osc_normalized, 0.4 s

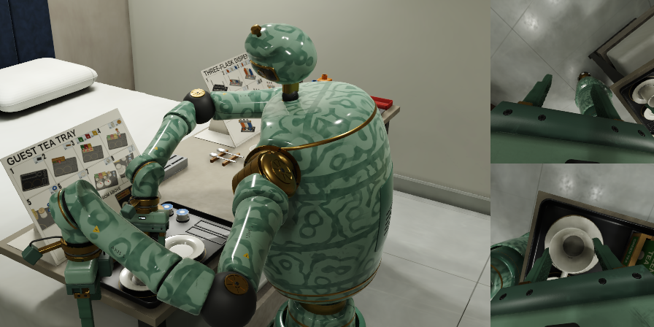R 404 199 64, -8 33 -94, 97 25 1, 70. L 329 532 197, 0 0 -100, 38 -93 0, 70. Base. Camera -199 1261 903, 28 -85 -44, -95 -31 0

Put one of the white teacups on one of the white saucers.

[0.001, 0.001, -0.009, 0.000, 0.000, 0.000, -0.53, 0.000, 0.000, 0.000, 0.000, 0.000, 0.000, -0.27, 0.000, 0.000, 0.000]
